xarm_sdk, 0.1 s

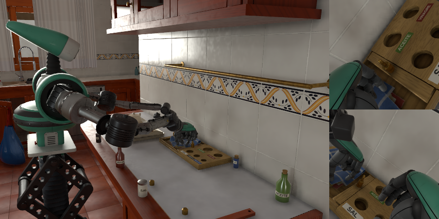R 586 -186 119, 27 26 -93, 90 27 34, 28, tips 15 25 124, 21 68 126, 4 69 125, -13 69 122, -28 70 109. L 655 -39 41, -5 2 -100, -91 42 5, 21, tips 15 -22 125, 15 -72 125, 6 -43 74, -10 -40 66, -21 -39 60. Base. Camera -87 -1312 591, 43 87 -23, 90 -45 -1
right.set_servo_cartesian([586.5, -185.5, 119.2, 159.9, -9.5, 110.1])
right.set_gripper_position(250)
right.move_thumb(14.8, 25.3, 124.3)
right.move_index(20.8, 68.4, 125.6)
right.move_middle(3.8, 68.7, 125.5)
right.move_ring(-12.7, 69.0, 121.7)
right.move_little(-28.0, 70.2, 109.1)
left.set_servo_cartesian([655.0, -39.5, 41.1, 176.9, 0.0, -114.8])
left.set_gripper_position(182)
left.move_thumb(15.3, -22.2, 124.6)
left.move_index(15.1, -72.2, 125.5)
left.move_middle(6.2, -43.4, 74.3)
left.move_ring(-9.8, -40.2, 66.2)
left.move_little(-21.3, -39.1, 59.6)
base.move(0.0, 0.0, 0.0)

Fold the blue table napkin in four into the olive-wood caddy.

right.set_servo_cartesian([586.5, -185.6, 119.2, 159.9, -9.5, 110.1])
right.set_gripper_position(251)
right.move_thumb(14.9, 25.2, 124.3)
right.move_middle(3.8, 68.8, 125.4)
right.move_ring(-12.9, 68.2, 121.8)
right.move_little(-27.9, 70.3, 109.1)
left.set_servo_cartesian([656.3, -42.1, 36.4, 176.9, 0.0, -118.4])
left.set_gripper_position(186)
left.move_thumb(15.4, -21.9, 124.6)
left.move_index(15.0, -72.4, 125.5)
left.move_middle(6.2, -43.4, 74.2)
left.move_ring(-9.9, -40.2, 66.2)
left.move_little(-21.2, -39.2, 59.0)
